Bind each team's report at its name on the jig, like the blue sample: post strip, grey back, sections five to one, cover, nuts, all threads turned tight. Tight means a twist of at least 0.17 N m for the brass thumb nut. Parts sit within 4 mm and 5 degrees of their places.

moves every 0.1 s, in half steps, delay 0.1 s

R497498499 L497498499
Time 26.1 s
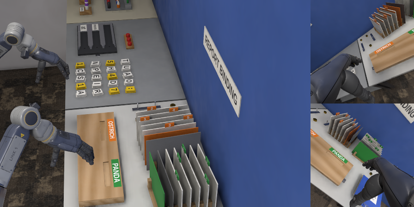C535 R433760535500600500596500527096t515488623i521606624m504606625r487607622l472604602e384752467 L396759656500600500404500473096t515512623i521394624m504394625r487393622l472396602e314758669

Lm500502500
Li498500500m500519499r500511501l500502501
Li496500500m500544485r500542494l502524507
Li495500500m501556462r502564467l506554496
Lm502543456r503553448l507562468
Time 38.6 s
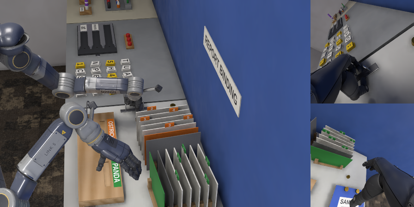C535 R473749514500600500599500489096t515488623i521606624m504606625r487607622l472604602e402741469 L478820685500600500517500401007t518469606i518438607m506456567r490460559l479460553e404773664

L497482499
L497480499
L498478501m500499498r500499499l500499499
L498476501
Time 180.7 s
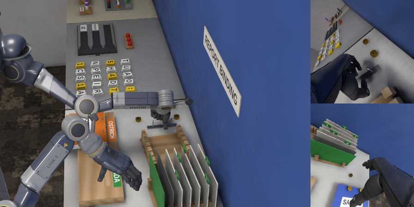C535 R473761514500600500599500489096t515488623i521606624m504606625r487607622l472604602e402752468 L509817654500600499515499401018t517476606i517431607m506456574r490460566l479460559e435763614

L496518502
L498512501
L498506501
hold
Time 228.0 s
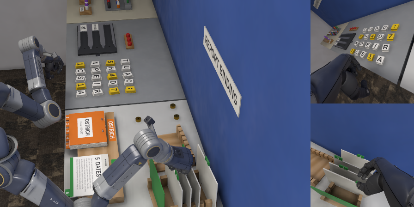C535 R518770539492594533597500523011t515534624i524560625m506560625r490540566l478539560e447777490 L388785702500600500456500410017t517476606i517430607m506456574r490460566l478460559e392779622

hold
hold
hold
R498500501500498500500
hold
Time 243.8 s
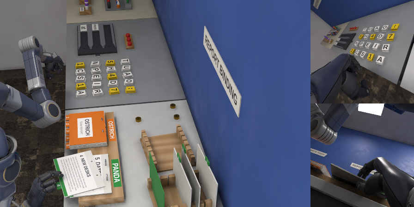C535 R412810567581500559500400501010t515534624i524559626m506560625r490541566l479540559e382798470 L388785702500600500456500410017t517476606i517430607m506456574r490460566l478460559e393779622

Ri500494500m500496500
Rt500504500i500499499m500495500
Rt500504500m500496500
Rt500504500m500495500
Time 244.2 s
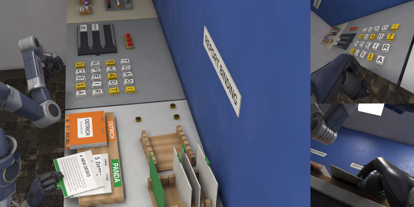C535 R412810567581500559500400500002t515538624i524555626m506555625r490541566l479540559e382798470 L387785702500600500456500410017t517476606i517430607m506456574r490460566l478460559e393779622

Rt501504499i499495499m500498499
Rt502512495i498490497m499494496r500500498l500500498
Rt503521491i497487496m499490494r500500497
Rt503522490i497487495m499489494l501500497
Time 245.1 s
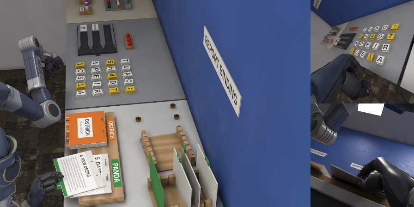C535 R412810567581500559500400500000t515540624i524553625m506554625r490540561l479540555e382798470 L388785702500600500456500410017t517476606i517430607m506456574r490460566l478460559e393779622

Rr500501497l500501498
hold
R499496498501500497500
R499490498r499501498l500501498
R499482498502500495500
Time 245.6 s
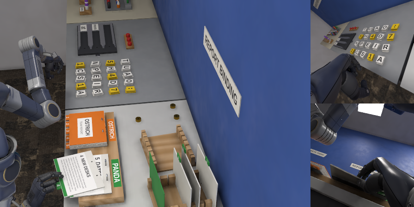C535 R412809567581499559499400500000t515540624i524553625m506554625r490541558l479541553e382798470 L388785702500600500456500410017t517476606i517430607m506456574r490460566l478460559e393779622

R498472496501500493500
R498460496502500490500
R499452498503500488500r500501499
R499448498502500486500
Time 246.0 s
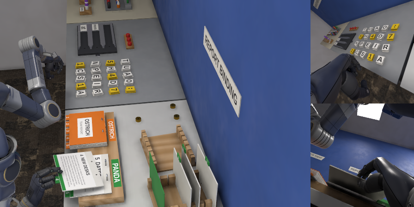C535 R412802567580494559493400499000t515540624i524554626m506554625r490542556l478542551e381797468 L388785702500600500456500410017t517476606i517430607m506456574r490460566l478460559e393779622

R499446498503500488500
R504450500503506492500e509500496
R510458502506516499500e515506513
R523470507508522503500e512512530
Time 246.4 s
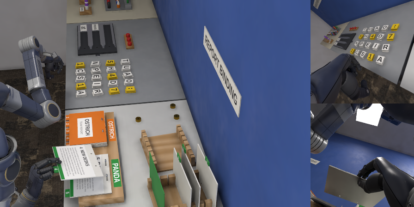C535 R413791567582488556486401498000t515541623i524554626m506554625r490543556l478542551e382796466 L387785702500600500456500410017t517476606i517430607m506456574r490460566l478460559e393779622

R541484511505526502500
R543500510501522502500
R531514505
R518516500498504501500
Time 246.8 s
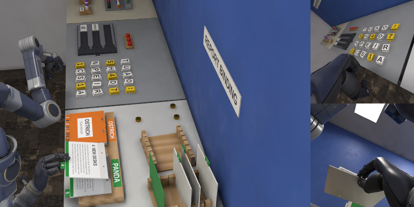C535 R421789569590488542488401498000t515541623i524554626m506554625r490543556l478542551e384799473 L388785702500600499456500410017t517476606i517430607m506456574r490460566l478460559e393779622

hold
R501502497
hold
hold
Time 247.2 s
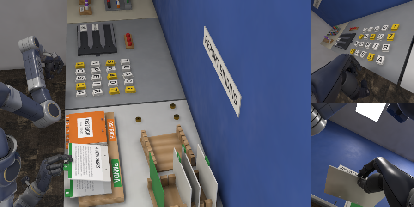C535 R423791569591489541488401498000t515541623i524554626m506554625r490543556l478542551e384799474 L387785702500600500456500410017t517476606i517430607m506456574r490460566l478460559e393779622

R496506497504500498500
R496514497508498498500
R497516499511498499500t501520491i497486494m499488493r500501500
R498514501511500499500
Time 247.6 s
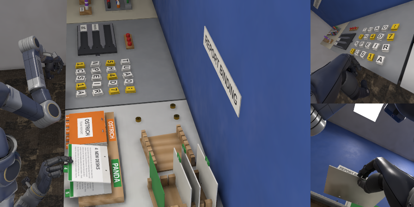C535 R422793569590487541488401495000t515541623i524554626m506554625r490543556l478542551e385800475 L388785702500600500456500410017t517476606i517430607m506456574r490460566l478460559e393779622

R497514499
R499512498502500499500
R499510498t502521491i495488495
R499508498
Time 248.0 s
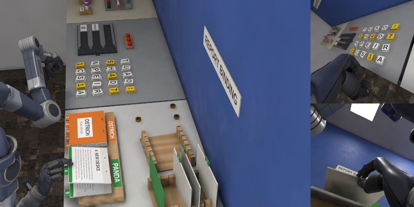C535 R422796569590485541488401491000t515540624i526553625m507554625r490543556l478542551e387801479 L388785702500600500456500410017t517476606i517430607m506456574r490460566l478460559e393779622

R498506496
R500506496
R499506498
R498506501
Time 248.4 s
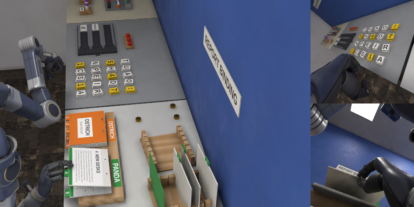C535 R422798569590485541488401491000t515540624i524553626m507554625r490543556l478542551e387801480 L388785702500600500456500410017t517476606i517430607m506456574r490460566l478460559e393779622

R497510499
R498516496
R500518496
R501516497
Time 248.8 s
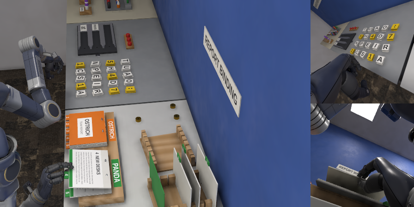C535 R422801569590485540488401491000t515540624i524553626m507554625r490543556l478542551e388801481 L388785702500600500456500410017t517476606i517430607m506456574r490460566l478460559e393779622

R499508498
hold
hold
R498500496t502516494i497490496m499491495
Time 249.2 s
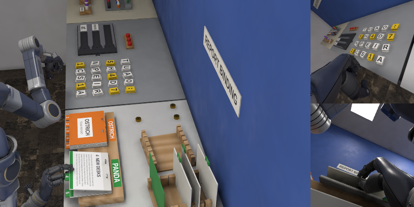C535 R422802569590485541488401491000t515540624i524553626m507554625r490543556l478542551e388801482 L388785702500600500456500410017t517476606i517430607m506456574r490460566l478460559e393779622

R496500497t500505499i499497499m500497499
R494500496t500499500i500501500m500501500
R489500496t500498500i500502500m500502500
R485502496500498500500t500498500i500503500m500504500
R481504494501492502500t500497500i500504500m500504500
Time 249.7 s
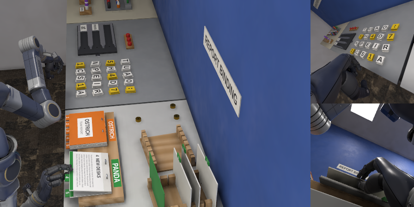C535 R421803569590485541488401491004t514537624i524555626m507556625r490543556l478542551e389801482 L388785702500600500456500410017t517476606i517430607m506456574r490460566l478460559e393779622

R475504490501484506500t500498499
R470502488498474510500t501498499
R464500486499468512500
R464496486501468515500t501500500i500502500m500501500r500498502l500499502
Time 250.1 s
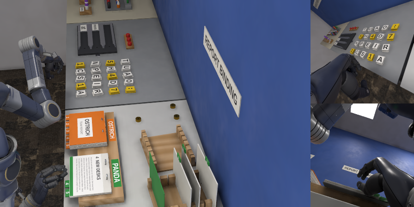C535 R415804568584490554495401490009t515535623i524559626m507559625r490543556l478542551e387800477 L387785702500600500456500410017t517476606i517430607m506456574r490460566l478460559e393779622

R474484493495486522500t500500501r500499504l500499503
R495470498486508527500r500498507l501497504
R530454507481520534500l501499505
R566444512482520540500r500500504
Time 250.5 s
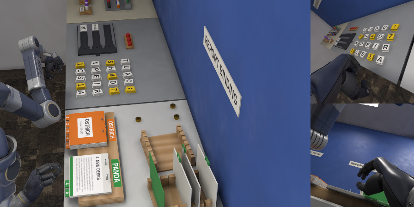C535 R412800567581509558513401496011t515534624i524560626m507560625r490541561l478539554e384797467 L387785702500600500456500410017t517476606i517430607m506456574r490460566l478460559e393779622

R589442510486518540500t500499500r500500502l500500503
R602444508488514535500r500500502
R610446507489512532500r500499502l500500502
R614450505491510531500
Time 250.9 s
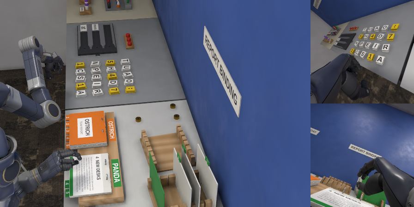C535 R432789570581538545541409504012t515533624i524561626m507560625r490541564l478539558e379796466 L388785702500600500456500410017t517476606i517430607m506456574r490460566l478460559e393779622

R614454502494508529500
R617456499495508527500r500500501
R618456496495506527500
R619458493495504527500
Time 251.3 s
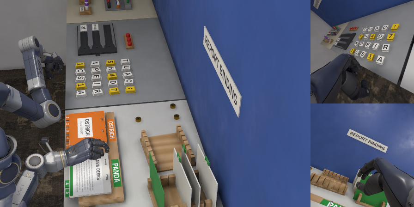C535 R457780570573557538560420505012t515533624i524561626m507560625r490540566l478539559e380799476 L387785702500600500456500410017t517476606i517430607m506456574r490460566l478460559e393779622

R620462491495504527500
R621464488498504528500
R622466485498502528500
R623468483496502529500
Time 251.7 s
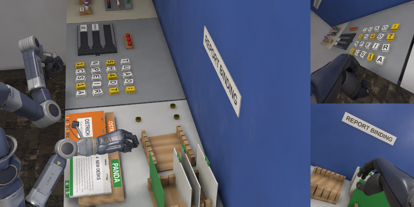C535 R482772569560572535575435505012t515533624i524561626m507560625r490540566l478539559e394802495 L388785702500600500456500410017t517476606i517430607m506456574r490460566l478460559e393779622

R622470481496500529500
R623474478497500530500
R623478474497498530500
R624480471498496532500e617430525
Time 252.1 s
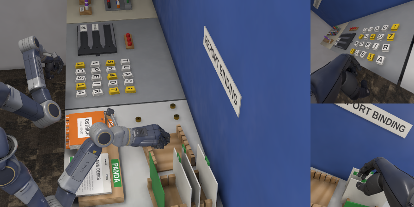C535 R508767565543584533588452507012t515533624i524561626m507560625r490540566l478539559e418795510 L388785702500600500456500410017t517476606i517430607m506456574r490460566l478460559e393779622

R624484466499496534500
R621492466499494534500
R606502466498490537500
R591512467498486537500
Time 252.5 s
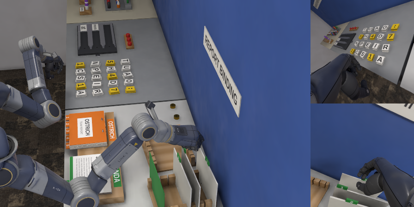C535 R533765559519592533596475512012t515533624i524561626m507560625r490540566l478539559e442778514 L388785702500600500456500410017t517476606i517430607m506456574r490460566l478460559e392779622

R567520474498486532500
R540526483500486527500
R515520490501490520500
R502508495500496509500
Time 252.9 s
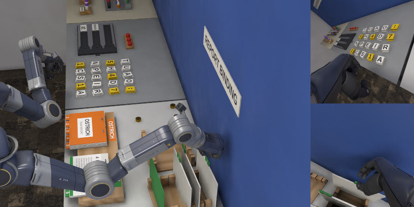C535 R545769555494594533597498523012t515533624i524561626m507560625r490540566l478539559e456760512 L388785702500600500456500410017t517476606i517430607m506456574r490460566l478460559e392779622

hold
hold
R499502498
R500512496
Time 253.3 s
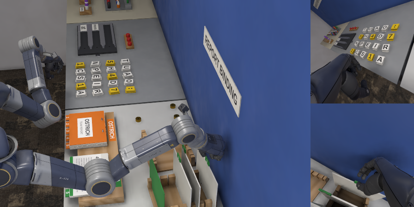C535 R545770555492594533597500524012t515533624i524561626m507560625r490540566l478539559e457757512 L387785702500600500456500410017t517476606i517430607m506456574r490460566l478460559e392779622

R499522494503500501500
R496526493
R497522495
R498518496
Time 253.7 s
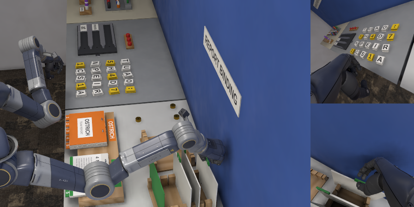C535 R545774554491594534597500524012t515533624i524561626m507560625r490540566l478539559e456759512 L388785702500600500456500410017t517476606i517430607m506456574r490460566l478460559e392779622

R498514496
R497510499
R497506499
hold
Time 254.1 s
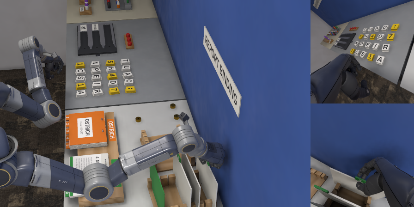C535 R545777554492594534597500524012t515533624i524561626m507560625r490540566l478539559e455761511 L388785702500600500456500410017t517476606i517430607m506456574r490460566l478460559e392779622

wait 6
R496498497t500505500i500493500m499494500
hold
Ri500493499
Rt500504500i500494499m500494500
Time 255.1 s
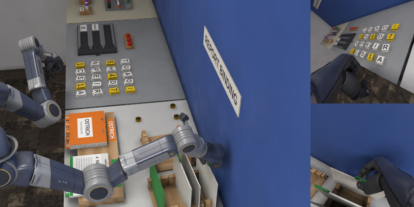C535 R545778554492594534597500524005t515536624i524556626m506556626r490540566l478539559e455762511 L388785702500600500456500410017t517476606i517430607m506456574r490460566l478460559e392779622

R499498498t500503499i499496499m500498499
Rt501513495i498493497m500495496r500500498l501500498
Rt503522490i497490495m499492494r500500497
R497496499t503524489i497489495m499490494l501500497
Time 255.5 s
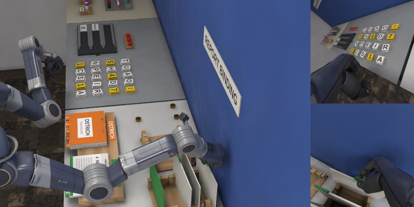C535 R545778554491594534597500524001t515537624i524553626m506553625r490540566l479539559e455761511 L388785702500600500456500410017t517476606i517430607m506456574r490460566l478460559e392779622

R497492499t503522490i497488495m499490495r500500497
R496488497r500500497l500500498
R496482497t503521491l500500498
R498470496r500500497l500500498
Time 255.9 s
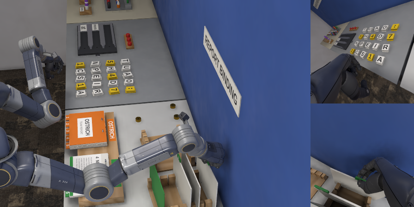C535 R545777554491594534597500524000t515539623i524553625m506553624r490540562l479540556e455761511 L388785702500600500456500410017t517476606i517430607m506456574r490460566l478460559e392779622

R499456498
R497446499t503522491r500501497l500501498
R497436499
R496424497
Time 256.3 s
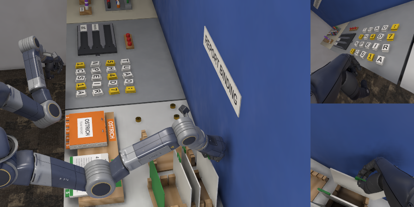C535 R545768554492594534597500524000t515539624i524553625m506553624r490540559l479540554e457757512 L388785702500600500456500410017t517476606i517430607m506456574r490460566l478460559e392779622

R496414497r499501498l500501498
R496406497
R493414499502506490500
R481432498505518473500r500501499
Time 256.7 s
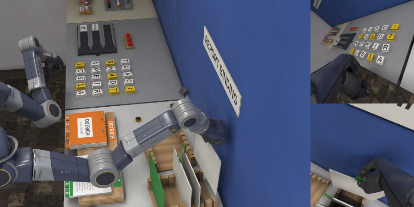C535 R545751554492594534597500524000t515539624i524552625m506553625r490542557l478541552e461746513 L388785702500600500456500410017t517476606i517430607m506456574r490460566l478460559e392779622

R462452503507524463500
R441460507506524457500
R425468510503524456500
R409476513502522454500
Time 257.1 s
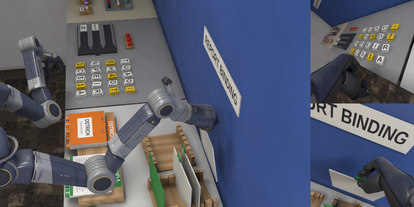C535 R539738555521591537596475508000t515539624i524552625m506553625r490542556l478541551e456758515 L388785702500600500456500410017t517476606i517430607m506456574r490460566l478460559e392779622

R396486515500520455500
R390496516500516458500
R385506516498514459500
R384514514497512462500
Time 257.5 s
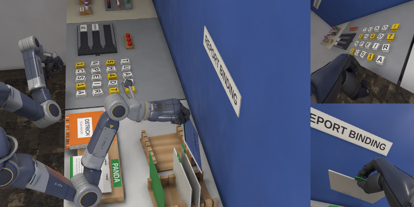C535 R519735558555578532583444494000t515540624i524553625m506553625r490542556l478541551e442778516 L387785702500600500456500410017t517476606i517430607m506456574r490460566l478460559e392779622

R384522514496510464500
R384528514496508464500
R386534513496506464500
R388538512494504465500
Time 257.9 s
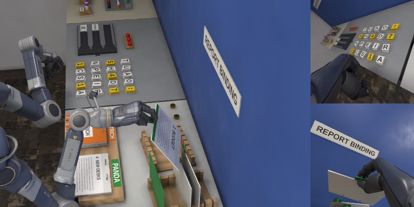C535 R495738561577559525563423489000t515540624i524553625m506553625r490542556l478541551e421794510 L388785702500600500456500410017t517476606i517430607m506456574r490460566l478460559e393779622

R390544511493502468500
R392550510494502470500
R393554510494502470500
R393558510493498468500
